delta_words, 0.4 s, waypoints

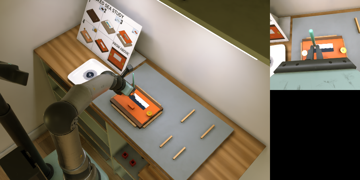R -15 1082 841, 44 79 42, 69 0 -73, 8. Base. Camera 1203, 0 79 61, 100 0 0

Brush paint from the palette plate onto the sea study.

R right 23 down 1 near 26 tipaway 0 close 7 B500500500
